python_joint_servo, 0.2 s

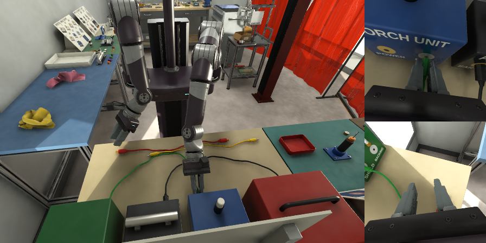R joints -11 5 45 116 87 -41 160, 380 -274 999, 32 -60 -74, -88 -48 1, 36. L joints -21 32 58 55 62 -16 134, 610 34 920, 69 0 -72, -1 -100 0, 15. Torso joints 765. Base. Camera 882 -59 1538, -73 9 -68, 13 99 0
right.servo_j([-0.195, 0.093, 0.792, 2.033, 1.526, -0.707, 2.795])
right.gripper.move(0.036)
left.servo_j([-0.371, 0.567, 1.014, 0.966, 1.089, -0.287, 2.338])
left.gripper.move(0.015)
torso.move(0.765)
base.move(0.000, 0.000, 0.000)

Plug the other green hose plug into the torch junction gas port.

right.servo_j([-0.194, 0.098, 0.789, 2.029, 1.530, -0.707, 2.789])
left.servo_j([-0.362, 0.609, 0.973, 0.953, 1.103, -0.277, 2.314])
left.gripper.move(0.000)
